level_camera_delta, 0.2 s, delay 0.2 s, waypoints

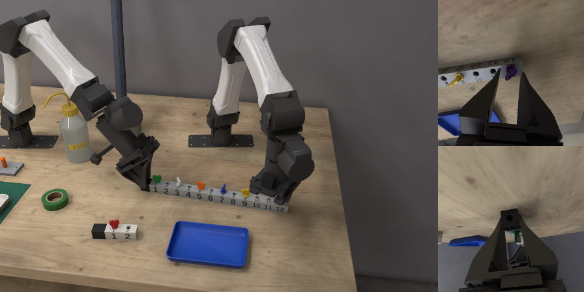R -186 690 833, 59 79 -14, 22 1 98, 25. L 160 665 758, 0 100 -1, 83 -1 -56, 32. Camera 710, 1 57 82, 100 -1 0

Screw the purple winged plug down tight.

R500500500501500501490 L501500500500397501500
